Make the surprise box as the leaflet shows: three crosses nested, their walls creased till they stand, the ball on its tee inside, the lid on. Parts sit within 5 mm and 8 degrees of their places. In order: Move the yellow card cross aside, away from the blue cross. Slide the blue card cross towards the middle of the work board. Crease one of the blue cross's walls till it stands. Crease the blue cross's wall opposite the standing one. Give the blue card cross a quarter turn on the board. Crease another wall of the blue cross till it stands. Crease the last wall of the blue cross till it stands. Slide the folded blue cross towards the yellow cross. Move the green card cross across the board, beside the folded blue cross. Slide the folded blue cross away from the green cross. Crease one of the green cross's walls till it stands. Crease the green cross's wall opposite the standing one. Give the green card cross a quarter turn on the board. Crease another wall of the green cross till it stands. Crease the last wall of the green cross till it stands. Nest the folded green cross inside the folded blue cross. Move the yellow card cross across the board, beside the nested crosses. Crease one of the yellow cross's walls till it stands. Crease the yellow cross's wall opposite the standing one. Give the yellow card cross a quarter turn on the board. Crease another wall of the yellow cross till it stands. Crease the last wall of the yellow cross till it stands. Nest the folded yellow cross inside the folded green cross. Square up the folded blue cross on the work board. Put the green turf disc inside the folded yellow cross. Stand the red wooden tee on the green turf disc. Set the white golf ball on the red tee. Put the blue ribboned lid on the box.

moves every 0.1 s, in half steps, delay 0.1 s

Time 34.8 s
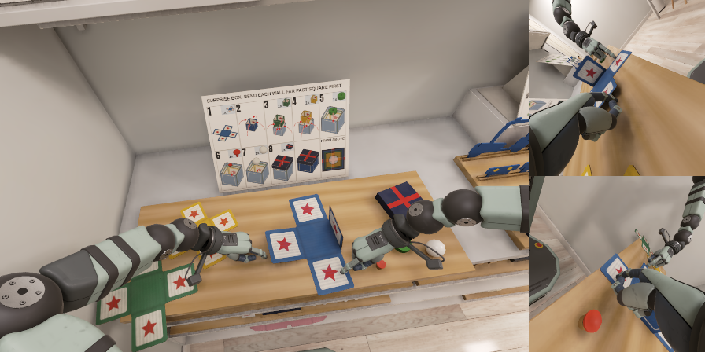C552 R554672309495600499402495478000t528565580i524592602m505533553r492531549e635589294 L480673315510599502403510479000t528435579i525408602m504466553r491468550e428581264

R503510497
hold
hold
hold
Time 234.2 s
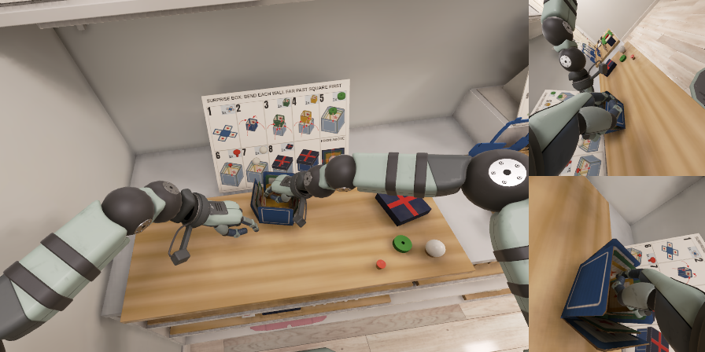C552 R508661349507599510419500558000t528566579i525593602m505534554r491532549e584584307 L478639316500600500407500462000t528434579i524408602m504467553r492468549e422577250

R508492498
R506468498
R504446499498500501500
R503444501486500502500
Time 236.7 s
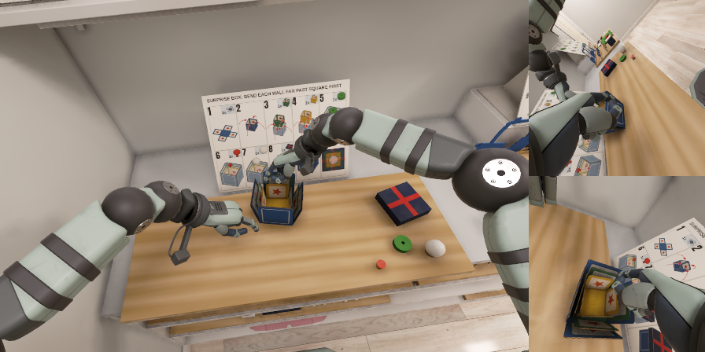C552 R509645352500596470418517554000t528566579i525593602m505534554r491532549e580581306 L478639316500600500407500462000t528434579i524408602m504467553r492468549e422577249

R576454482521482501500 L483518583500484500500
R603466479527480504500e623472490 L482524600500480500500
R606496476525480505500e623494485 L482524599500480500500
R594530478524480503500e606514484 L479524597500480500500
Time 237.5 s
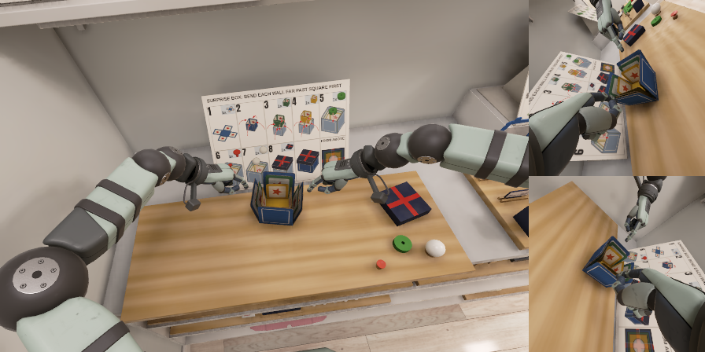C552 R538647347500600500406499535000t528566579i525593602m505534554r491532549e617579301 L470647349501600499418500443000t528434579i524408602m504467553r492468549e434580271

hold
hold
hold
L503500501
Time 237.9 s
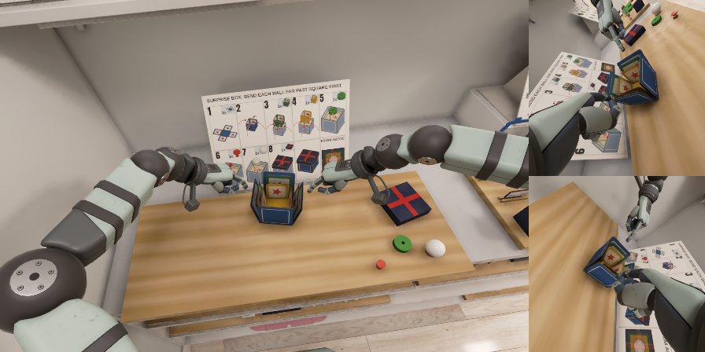C552 R538647346500600500407500535000t528566579i525593602m505534554r491532549e617579301 L470647349501600500418500443000t528434579i524408602m504467553r492468549e434580270

R500498500
hold
hold
hold
R497520499 L506520498
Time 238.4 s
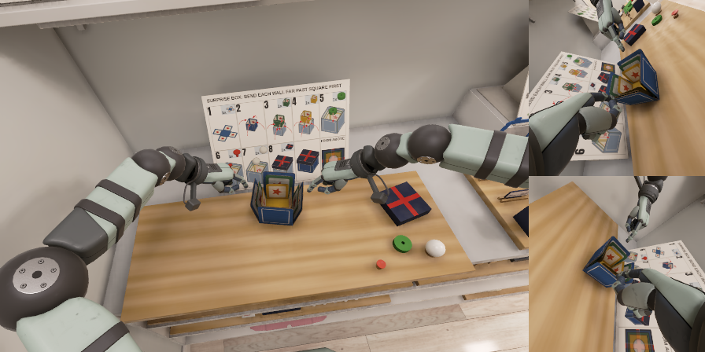C552 R538647347500600500407500535000t528566579i525593602m505534554r491532549e617579301 L470647349501600500418500443000t528434579i524408602m504467553r492468549e434580271

R489538499 L511538501501498502500
R479532500 L519532500
R472512503 L528510497500500500500
R469500502502502499500 L533500491e505508509
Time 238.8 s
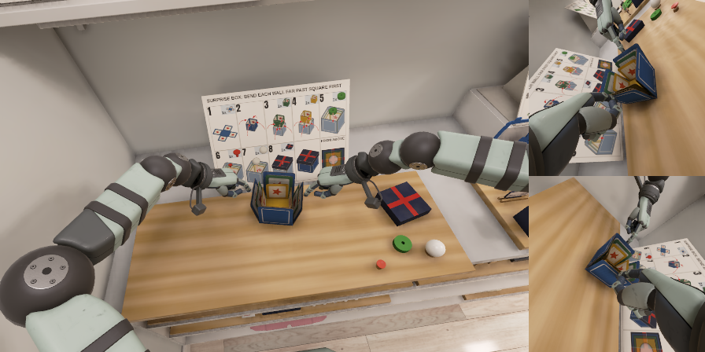C552 R535652347500600500406500535000t528566579i525593602m505534554r491532549e614582303 L472653349500600500418500442000t528434579i524408602m504467553r492468549e435582272

R472498499 L531498492
R481498500 L522498495
R492498501
L506498498
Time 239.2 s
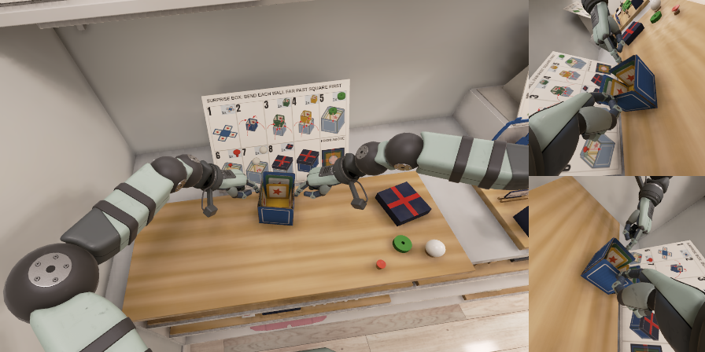C552 R529653348500600500407500536000t528566579i525592602m505534554r491532549e609582305 L478653348500600500418500442000t528434579i524408602m504467553r492468549e435583273

hold
hold
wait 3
R501498496
L499498496
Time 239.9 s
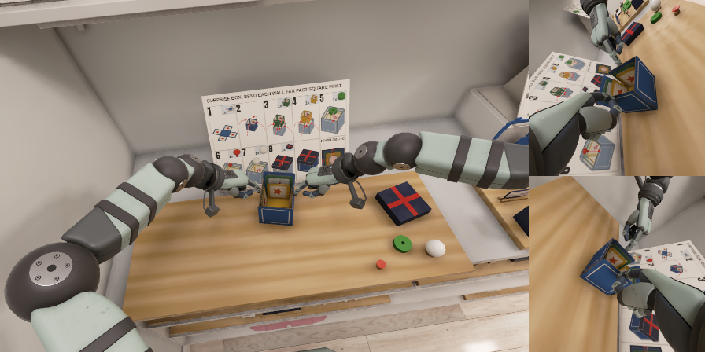C552 R529653348500600500407500536000t528566579i525592602m505534554r491532549e609582305 L478653348500600500418500442000t528434579i524408602m504467553r492468549e435583273

hold
hold
hold
R514496498500498500500 L489496499
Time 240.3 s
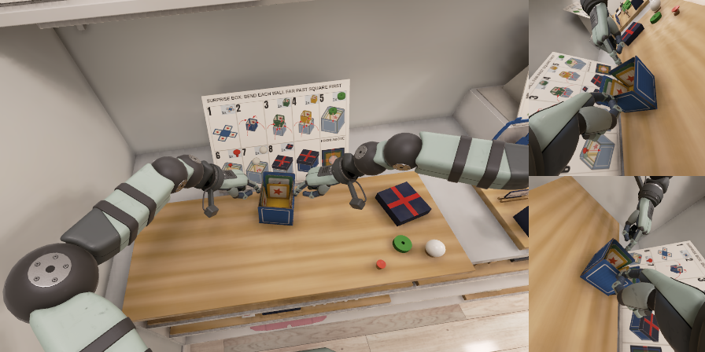C552 R529652347500600500407500536000t528566579i525592602m505534554r491532549e609582305 L478653348500600500418500442000t528434579i524408602m504467553r492468549e435583273

R526490496500500500500 L480490496502498499500
R521470493500508500500 L499470477506494494500
R504456494500516500500 L524456452510488491500
R480466515500520500500 L540466435513486487500
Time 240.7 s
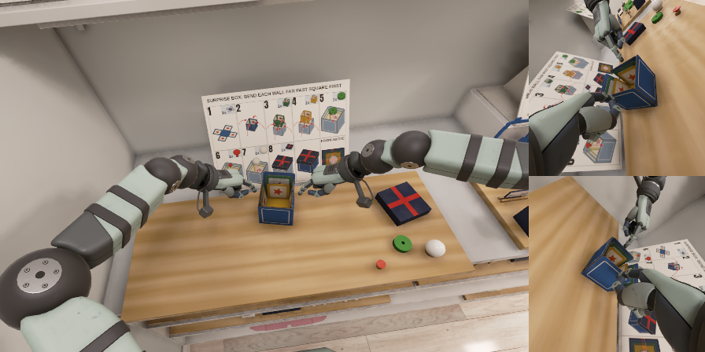C552 R532648347500600500408500539000t528566579i525592602m505534554r491532549e612578303 L477649346503600503420504440000t528434579i524408602m504467553r492468549e430581266

R461486542500524500500 L545490426513484487500
R453500557500528500500e431514520 L544516433512484486500
R454502559500528500500e426518518 L540538441514484485500
R455498557500528500500 L530560457514484485500
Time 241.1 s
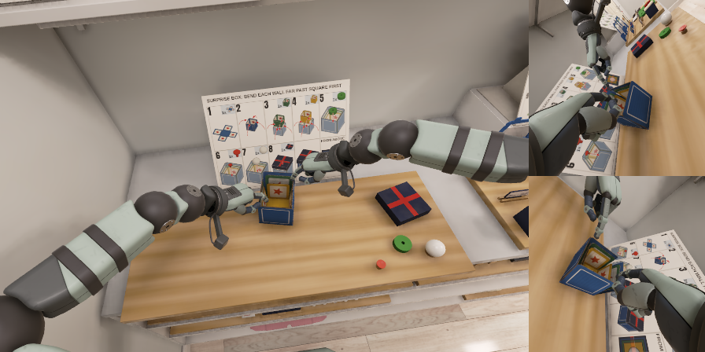C552 R524646356500600500417500556000t528566579i525592602m505534554r491532549e598579306 L487649331512598514429518432000t528434579i524408602m504467553r492468549e421587255

R460496551502526499500 L520574470512484486500
R476498531503516501500 L512584479512486486500
R492500509 L508580485511486488500
L505552490
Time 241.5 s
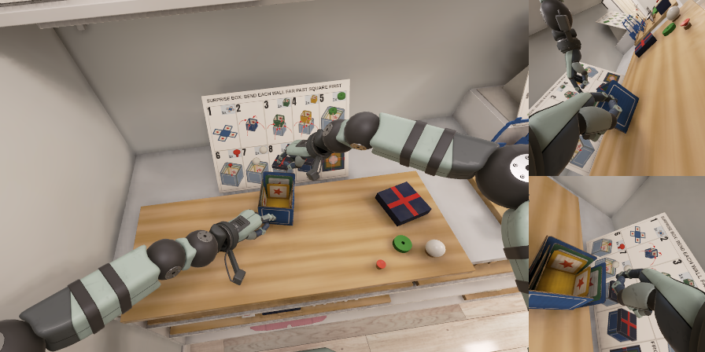C552 R516646365500600499427500568000t528566579i525592602m505534554r491532549e588581307 L490666326520595524440531427000t528434579i524408602m504467553r492468549e418599253

L504516494503498497500
L504500499502500499500
hold
hold
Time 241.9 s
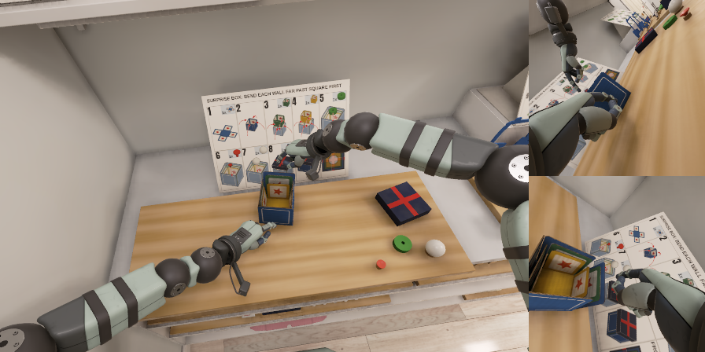C552 R517646365500600500427500568000t528566579i525592602m505534554r491532549e588581307 L491670325521594527442534426000t528434579i524408602m504467553r492468549e418601253

hold
R503498497 L501498497
R505510496 L501508504
R507532496 L504526513e509518522
R506540494 L504534520
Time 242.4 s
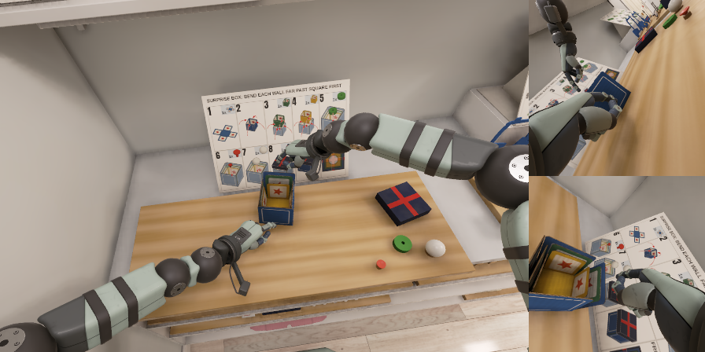C552 R517647365500600500426500568000t528566579i525592602m505534554r491532549e589583307 L491671326521594527442534426000t528434579i524408602m504467553r492468549e419602255

R503526491 L504526520
R501510483 L504512513
R500500473 L504502505
R500498466 L503498501
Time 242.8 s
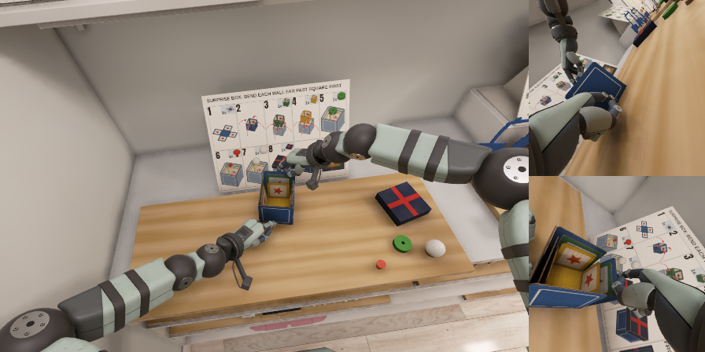C552 R517653363500600500427500568000t528566579i525592602m505534554r491532549e591583308 L491676330521594527442534426000t528434579i524408602m504467553r492468549e421604259

R500498468
R500498475
R500498481
R499500485i500499500
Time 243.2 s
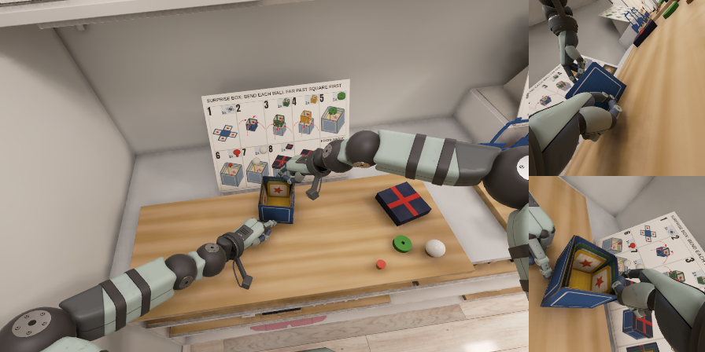C552 R516652357500600500427500568000t528566579i524593602m505534554r491532549e593582307 L491676330521594527442534426000t528434579i524408602m504467553r492468549e421604259

Ri500499500 Li500500501
hold
Ri501499500 Li500499500
Ri502498500
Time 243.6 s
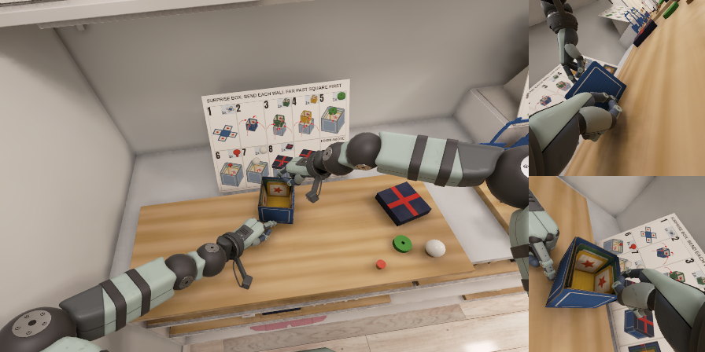C552 R516652356500600500427500568000t528566579i523594601m505534554r491532549e593582307 L491676330521594527442534426000t528434579i524409603m504467553r492468549e421604259

R503500501499500498500 L501498497500500500500i500500499
R502498508i502497501 L501496491i500498499
R502494514 L499492485
R504490518 L500484481
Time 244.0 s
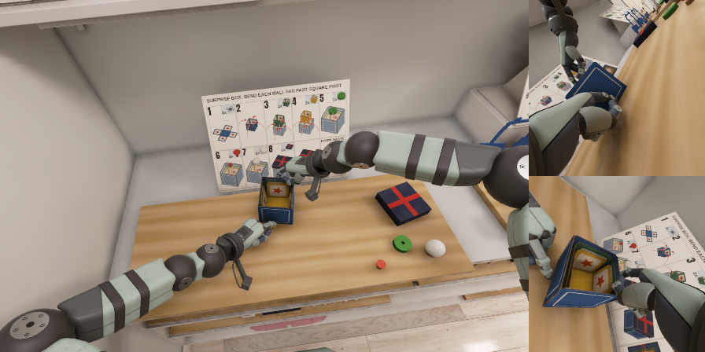C552 R516652358500600500427501568000t528566579i525592602m505534554r491532549e591582307 L491676329521594527442534426000t528434579i524408602m504467553r492468549e420604258

R504478513i499500500 L500476481
R504462501i499501500e501490496 L501468483i500501500
R503462495 L500472487
R503478495 L500484494
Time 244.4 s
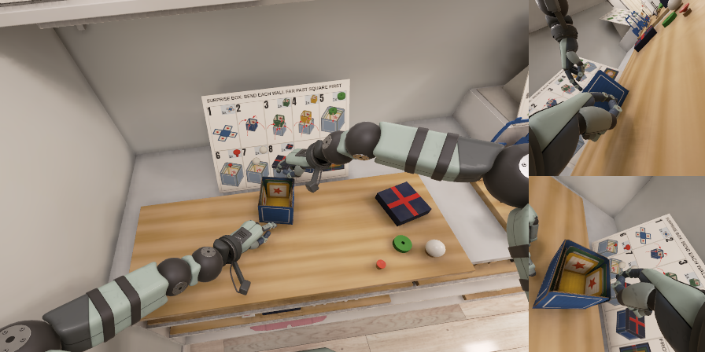C552 R516647359500600500427500568000t528566579i524592602m505534554r491532549e591581307 L491671326521594527442534426000t528434579i524408602m504467553r492468549e418602254

hold
hold
hold
hold
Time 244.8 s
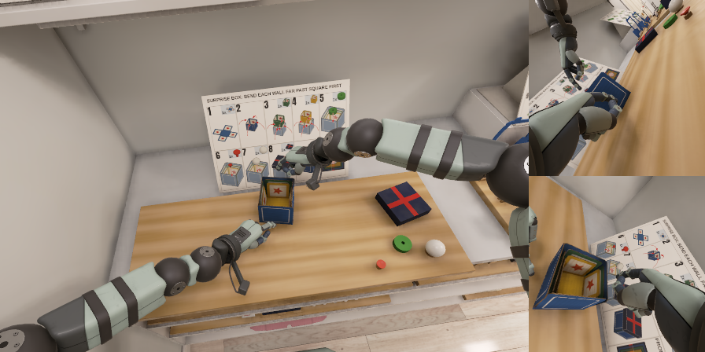C552 R516646359500600500427501568000t528566579i524592602m505534554r491532549e591579306 L491670326521594527442534426000t528434579i524408602m504467553r492468549e418601253

R537484478500484500500 L484462488496508506500
R574474457500466500500 L464426480491514511500
R599486443501454502500 L451418472488518514500
R608506438501450502500 L440428465483524518500
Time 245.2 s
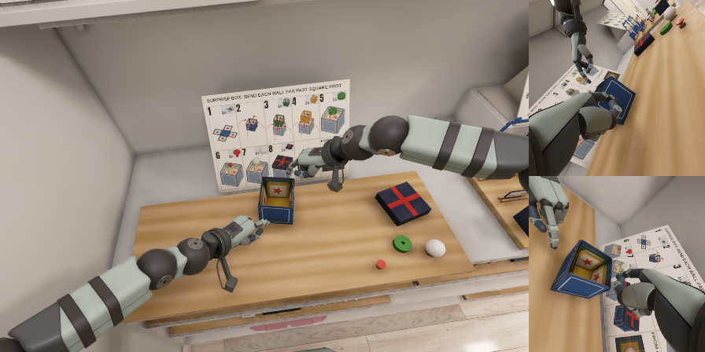C552 R526642354500600500417500555000t528566579i524592602m505534554r491532549e601577304 L485660323518596522436528429000t528434579i524408602m504467553r492468549e416597248

R608516438498448501500e606516470 L432432465481526521500
R608518438497448499500e596518465 L430434466481526521500
R608518438497448499500 L430434466481526521500
R609518435499446498500 L436436466483524518500
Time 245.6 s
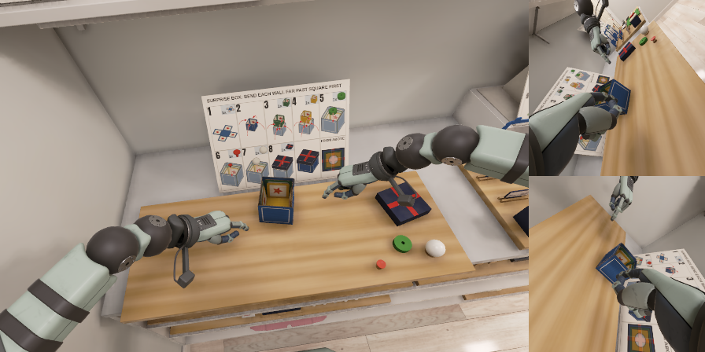C552 R553646339500600500401500515000t528566579i524592602m505534554r491532549e630579295 L468644315505600506419508442000t528434579i524408602m504467553r492468549e415589239

R611516434500446500500 L461458477487514513500
R611516434498446501500
R610518437497446499500
R601516442497452499500e531500467
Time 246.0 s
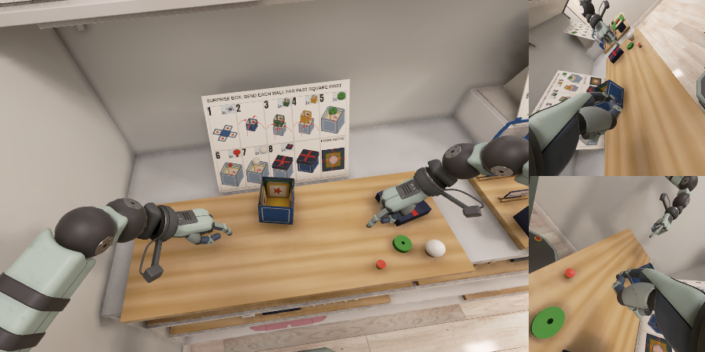C552 R576650325499600501403500475000t528566579i524592602m505534554r491532549e642580284 L463639312500600500415500447000t528434579i524408602m504467553r492468549e416585239

R561508461497470499500
R524502484499488498500
L499498498
hold
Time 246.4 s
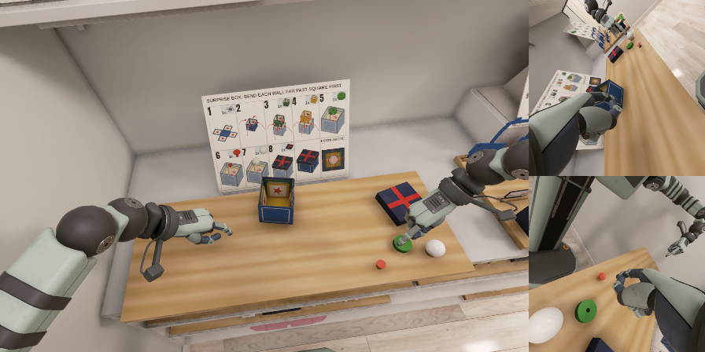C552 R584651321500600500407500462000t528566579i524592602m505534554r491532549e645580282 L463639312500600500415500447000t528434579i524408602m504467553r492468549e416585239

hold
R501500497
hold
R501502497
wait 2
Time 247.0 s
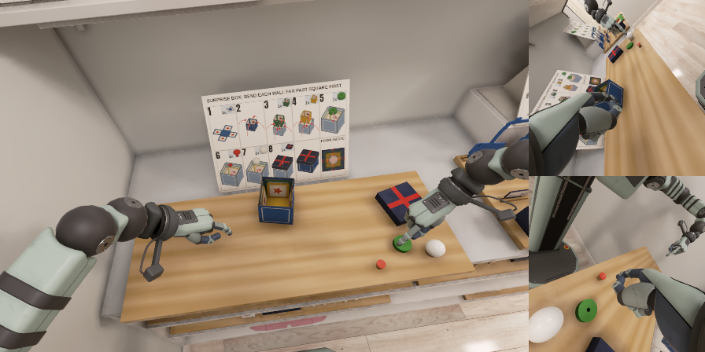C552 R584651321500600500407500463000t528566579i524592602m505534554r491532549e645580282 L463639312500600500415500447000t528434579i524408602m504467553r492468549e416585239

hold
Rt500498502
Rt499487513i497499501m500500501r500500501
Rt494460526i493498501m500501504r500500502
Rt490437525i490497502m500501506r500501504
Rt489441514m501501505r500502505
